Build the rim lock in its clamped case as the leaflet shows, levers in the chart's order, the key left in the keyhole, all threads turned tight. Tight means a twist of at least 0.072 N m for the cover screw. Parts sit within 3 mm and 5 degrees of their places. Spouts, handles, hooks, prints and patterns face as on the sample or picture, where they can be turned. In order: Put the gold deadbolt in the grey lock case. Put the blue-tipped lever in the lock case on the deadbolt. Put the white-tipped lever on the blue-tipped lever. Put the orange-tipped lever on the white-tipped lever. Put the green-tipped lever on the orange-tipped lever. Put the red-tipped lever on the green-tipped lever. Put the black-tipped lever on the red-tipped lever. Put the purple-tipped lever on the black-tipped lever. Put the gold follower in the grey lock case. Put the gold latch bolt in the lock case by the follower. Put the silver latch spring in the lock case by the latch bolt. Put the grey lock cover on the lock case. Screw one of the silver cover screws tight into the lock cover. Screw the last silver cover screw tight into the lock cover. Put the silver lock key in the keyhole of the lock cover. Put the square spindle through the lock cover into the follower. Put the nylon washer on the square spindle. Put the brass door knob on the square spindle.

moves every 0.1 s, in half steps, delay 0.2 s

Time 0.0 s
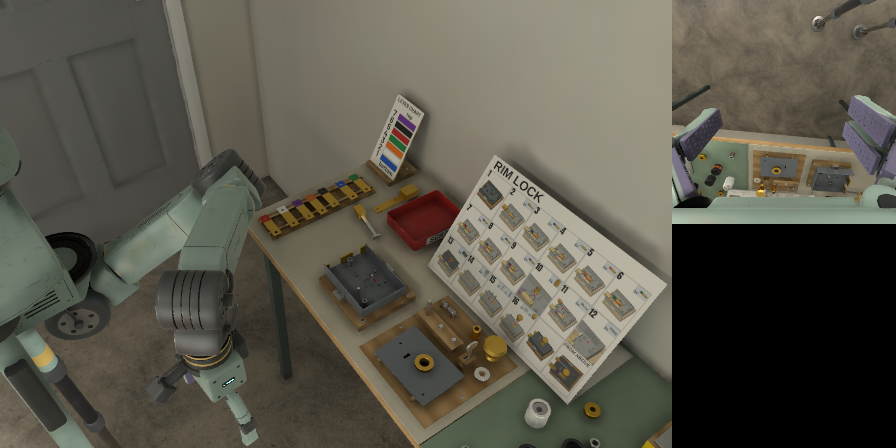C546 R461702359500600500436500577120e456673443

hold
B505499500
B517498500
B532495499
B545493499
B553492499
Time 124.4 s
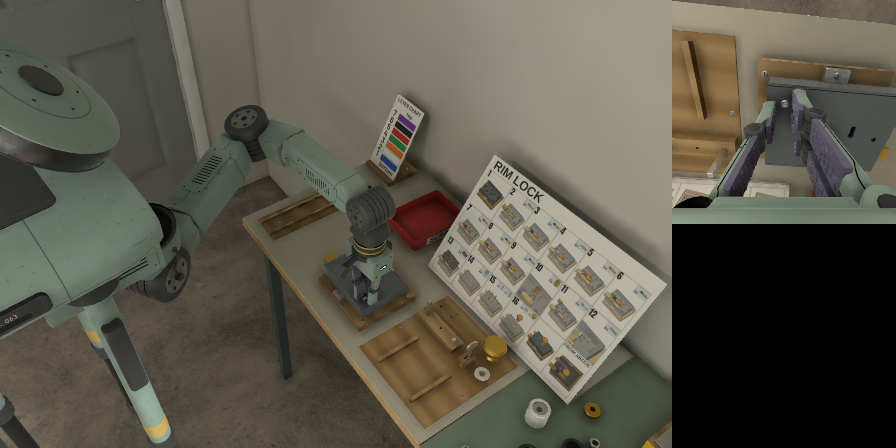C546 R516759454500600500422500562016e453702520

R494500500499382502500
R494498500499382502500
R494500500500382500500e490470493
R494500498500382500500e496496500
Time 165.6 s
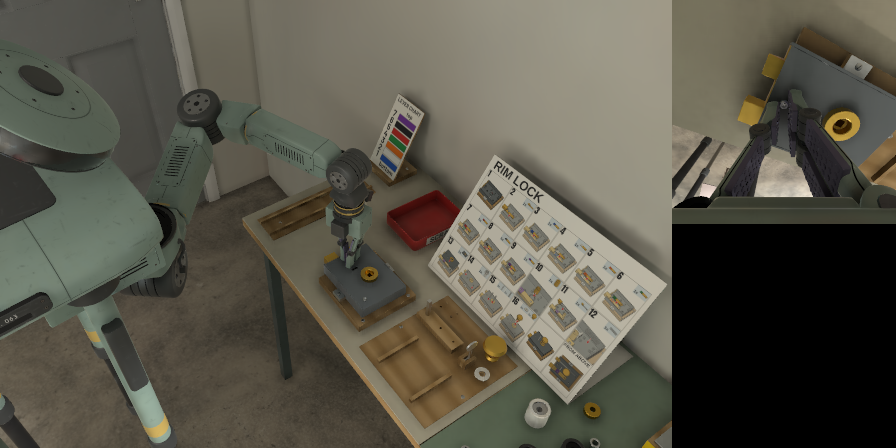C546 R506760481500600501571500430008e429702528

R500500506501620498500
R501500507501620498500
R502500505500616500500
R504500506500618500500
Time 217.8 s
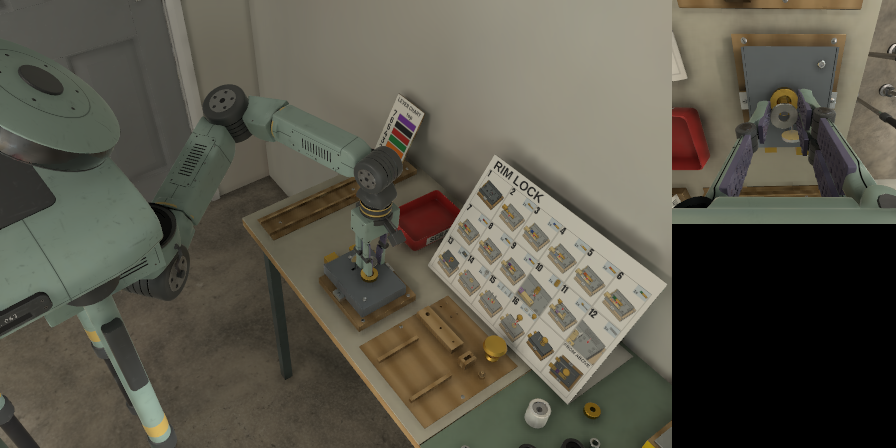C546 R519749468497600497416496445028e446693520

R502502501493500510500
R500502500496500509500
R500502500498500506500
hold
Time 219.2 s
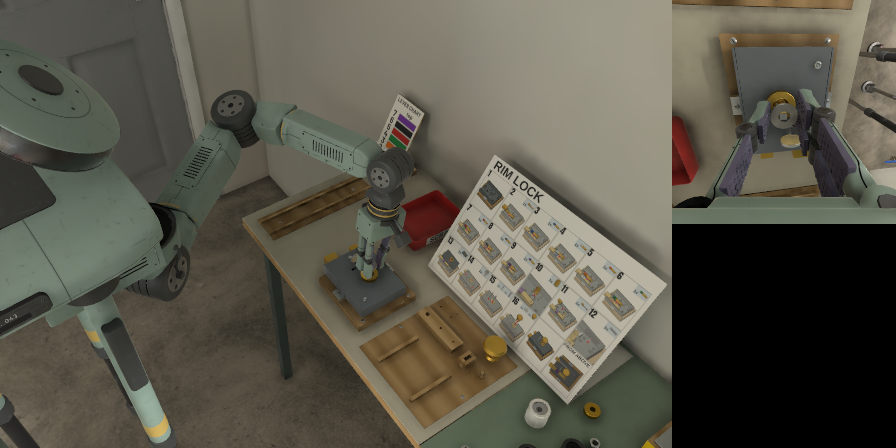C546 R519752468489599492417486446028e449696520

R499512502
R500512500
R500510500
R500508500
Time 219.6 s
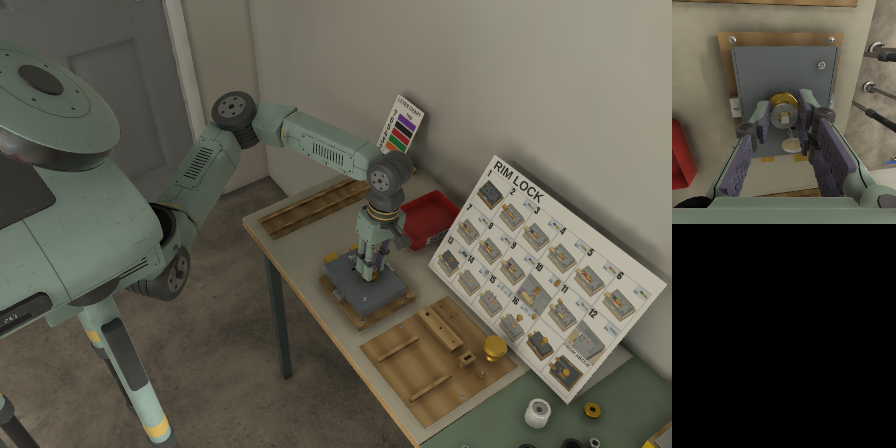C546 R519755468489599493417486446028e449697520

R500506500501500498510
R500502500501500498507
R500500500
hold
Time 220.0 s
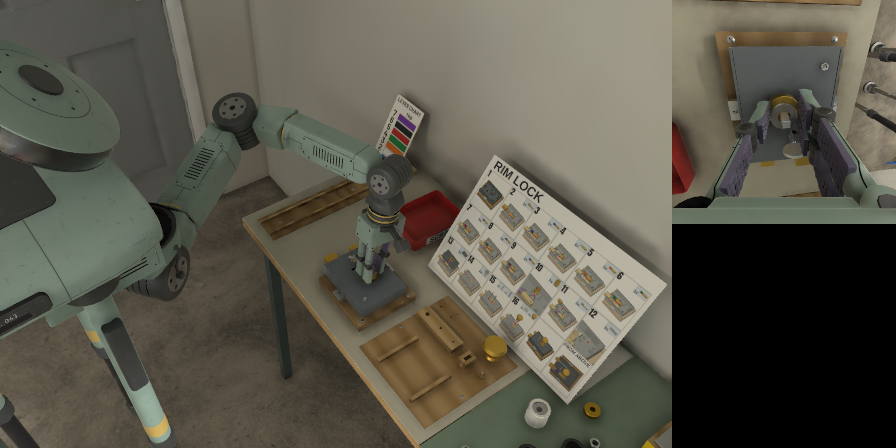C546 R519756468489599493417487446033e448698520

hold
hold
R500490500
R500476500
R501454498
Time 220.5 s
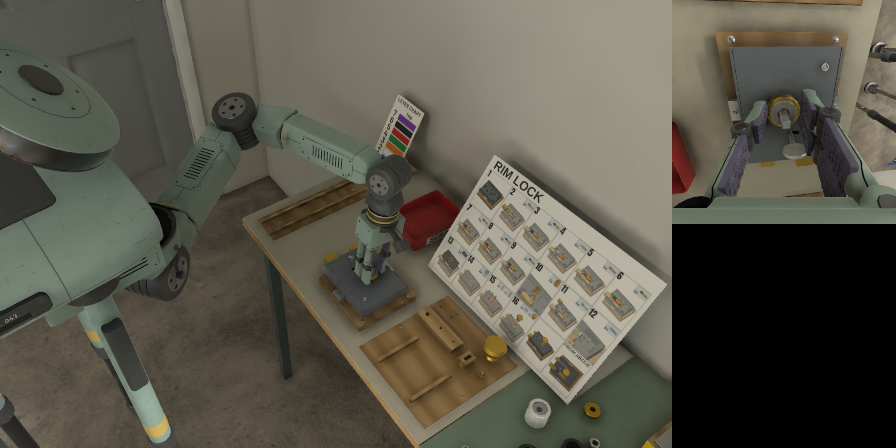C546 R519756468489599493417487446035e448697520

R507440494500500500522
R527448481
R550464465503500499500
R572486448503500497500
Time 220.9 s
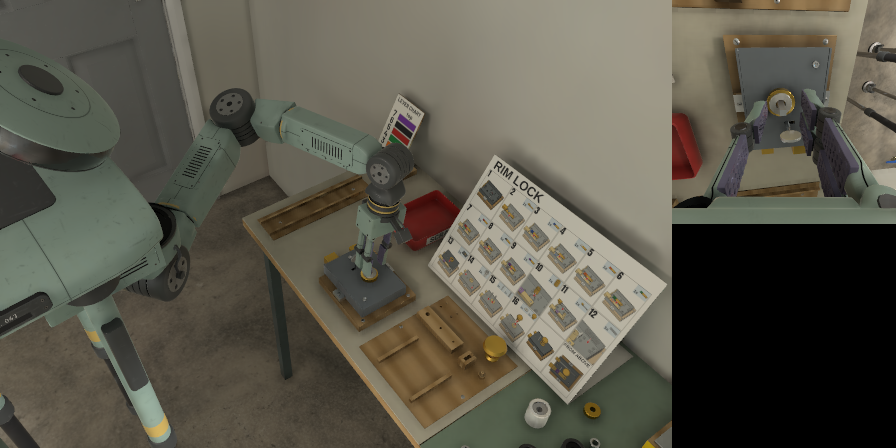C546 R520745467490599493417488446039e451692518

R586502436502500494500
R594512431502500494500
R601512425505500493500
R606512423505500493500
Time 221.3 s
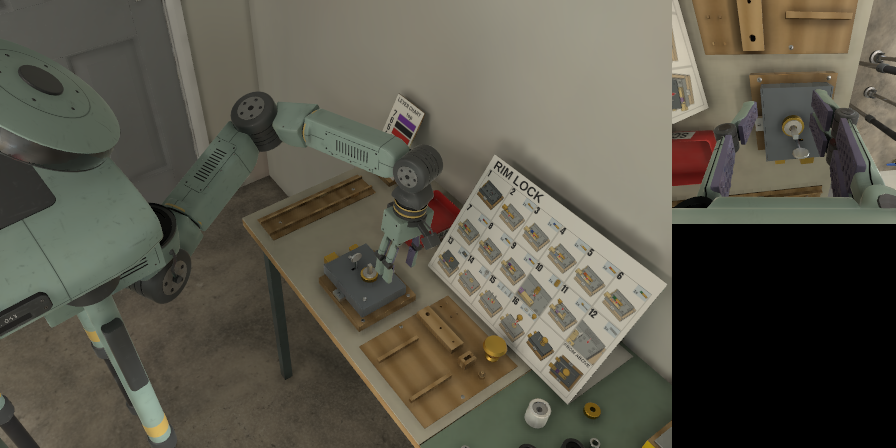C546 R536743455492600495416490446057e468691506

R605512425503498493500
R599514429503498493500
R594512431503500493500
R584514440503500493500
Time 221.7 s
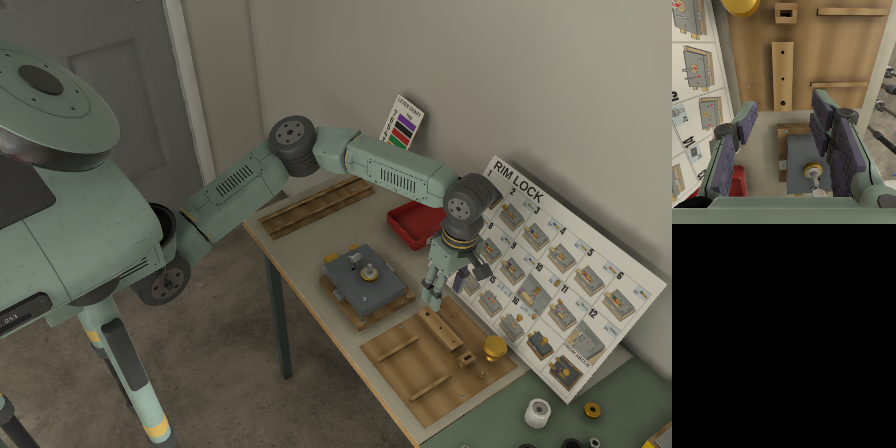C546 R559745439495600497417495445057e487694485

R570518452503500493500
R549528466502500494500
R528538479
R514536493502500496500
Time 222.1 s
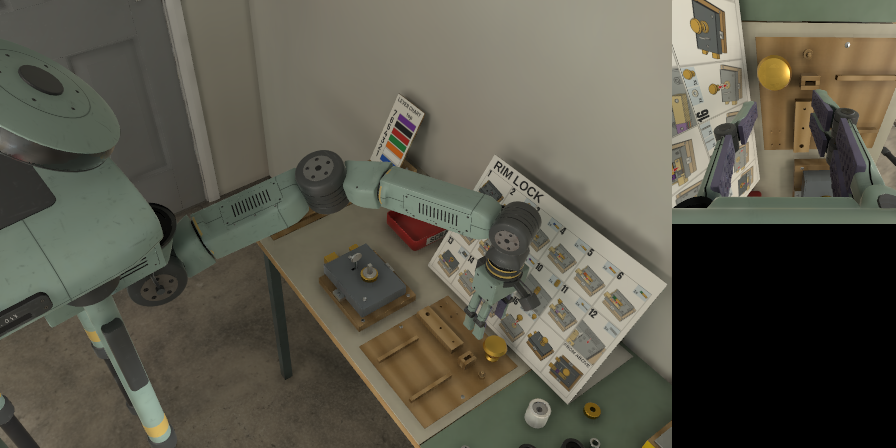C546 R576748427499600499416499445057e497699466

R505522498
R502510501
hold
hold
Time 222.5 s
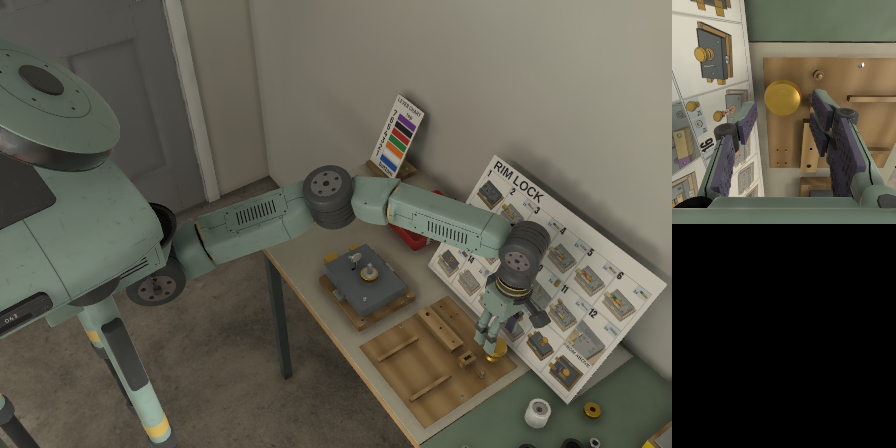C546 R578754425500600500416500445057e498701465

hold
R500508500
R500514500
R500524500
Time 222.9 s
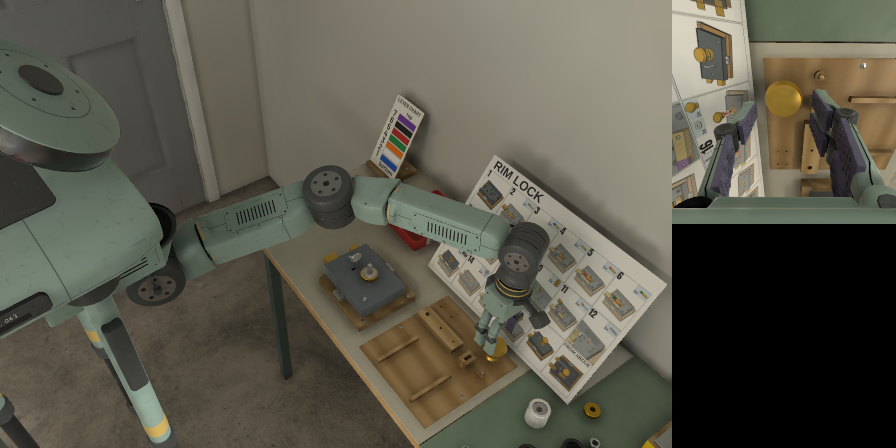C546 R578755425500600500416501445057e498701465

R500530500
R500532500
R500528500
R500518500
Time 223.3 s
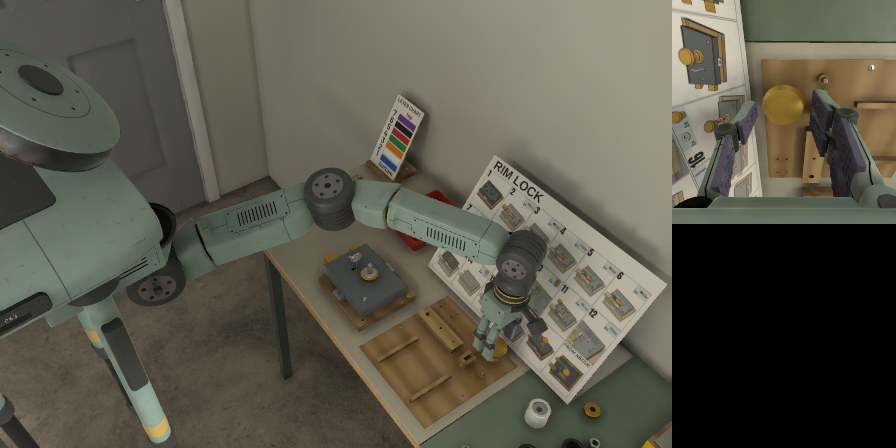C546 R578761425500600500416500445057e498704466

R500510500
R500506500
hold
hold
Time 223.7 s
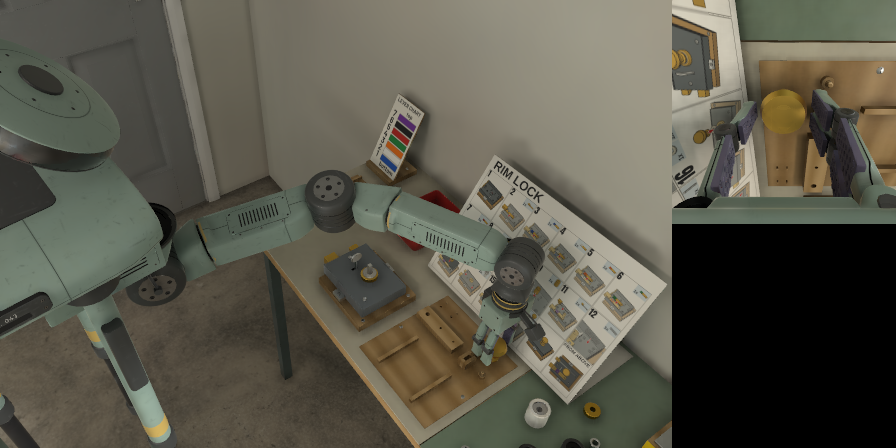C546 R578764425500600500416500445057e498706467

R500498500499500502478
hold
hold
hold
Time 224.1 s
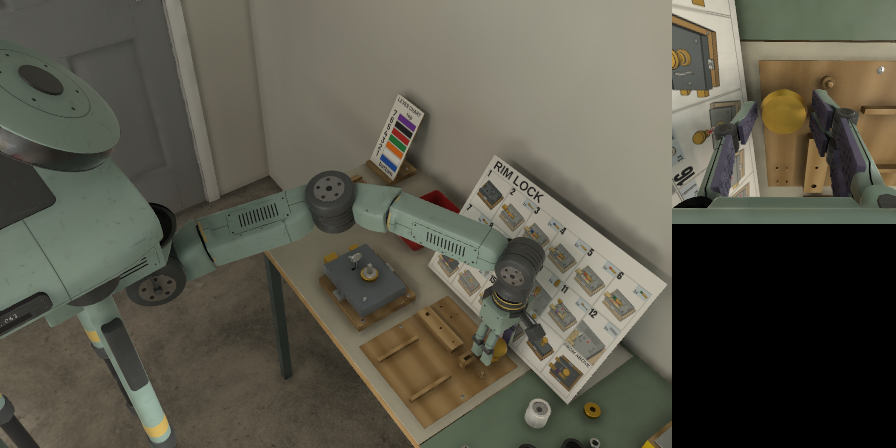C546 R578764425500600500416500445054e498706467

hold
hold
hold
hold
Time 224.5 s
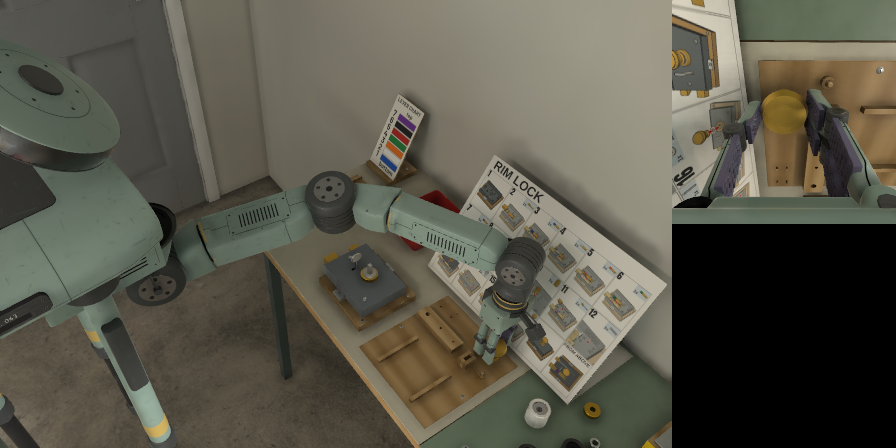C546 R578764425500600500416500445046e498706467

hold
hold
R500490500
R497478501
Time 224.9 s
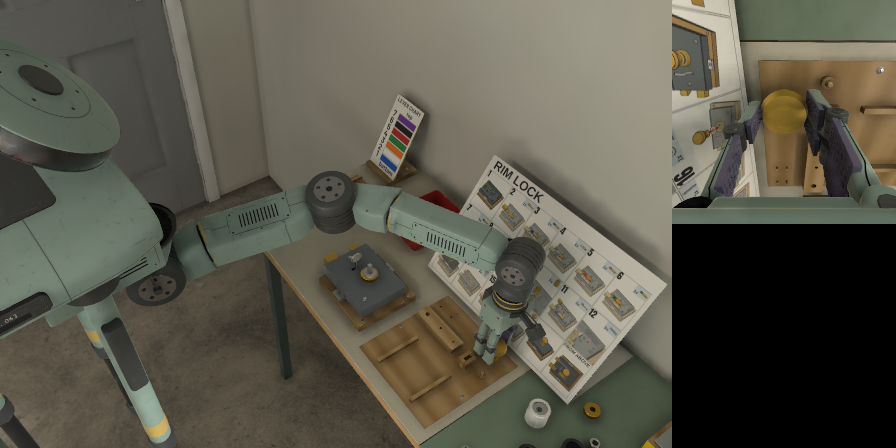C546 R578764425500600500416500445045e498706467

R494456504
R484438513
R462442529
R440458544
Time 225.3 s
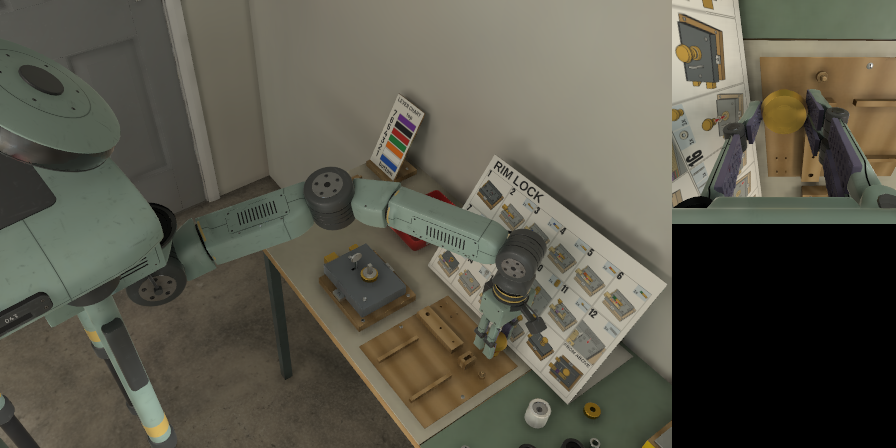C546 R577755426500600500416500445045e497701468

R421466558
R408470568
R400470573
R401470571
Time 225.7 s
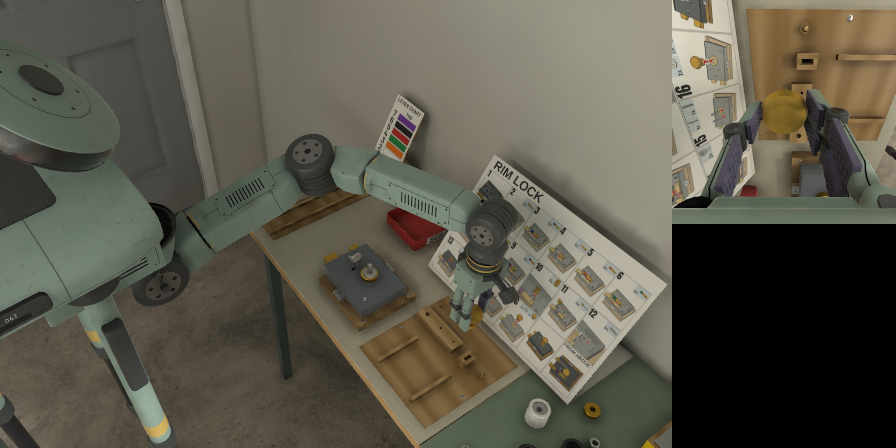C546 R560747438501600500416501445045e485694488

R401470571
R402470572
R406470569
R407472567
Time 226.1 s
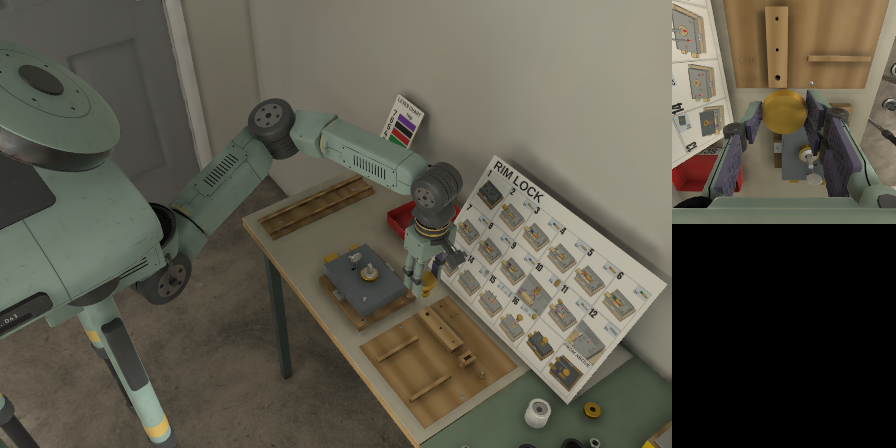C546 R539741453500600500416500445045e466688506

R419478559
R435488546
R453510534
R471528522
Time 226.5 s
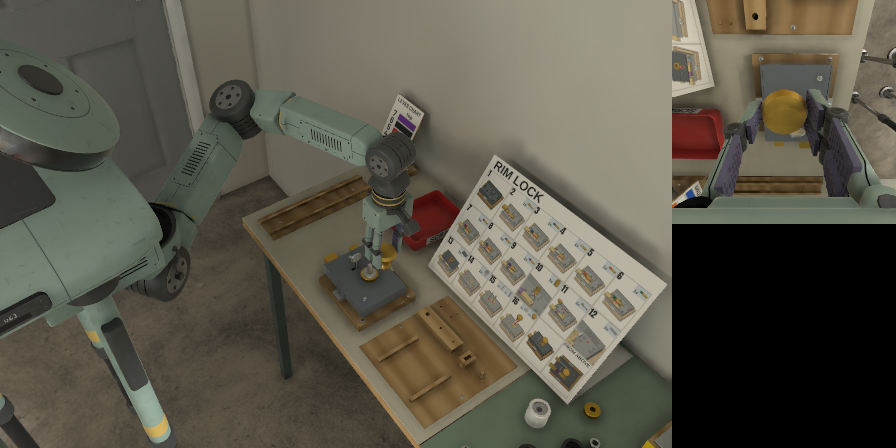C546 R521737466500600500417500445045e447686517

R487528510
R497518503
R499508502
hold
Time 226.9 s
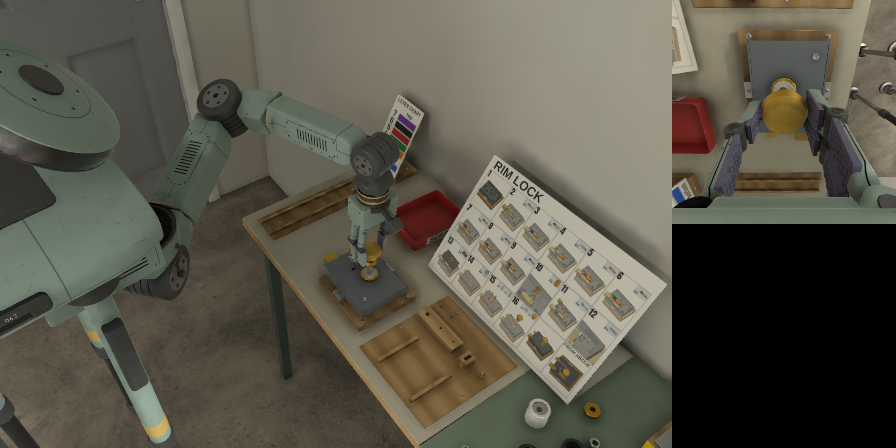C546 R517742469499600500416499445045e443689519

R500500500
hold
R500500500
R500504500501498498500
R500506500
R500508500
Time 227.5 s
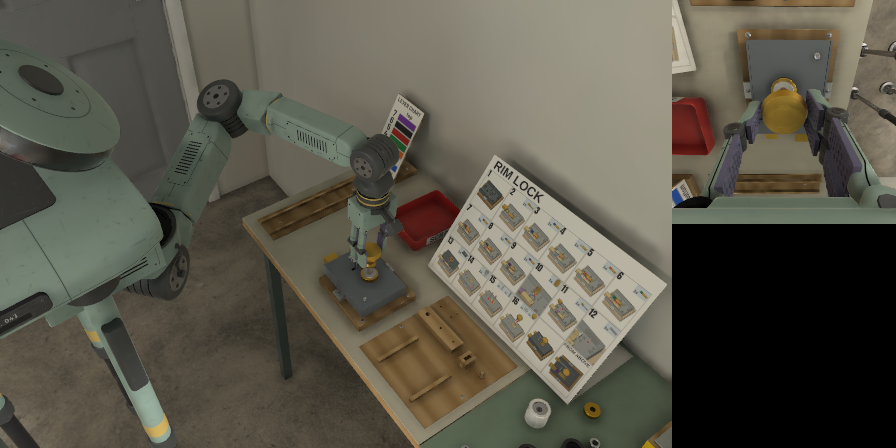C546 R517742469499600500417499445045e443689520

R500508500
R500510500
R500508500
R500512500
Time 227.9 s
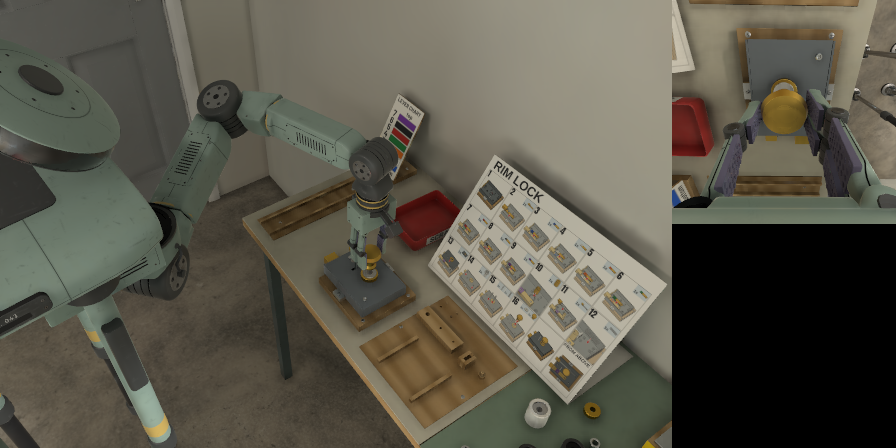C546 R517744469500600500417500444045e443690520

R500516500
R500520500
R500520500
R500520500
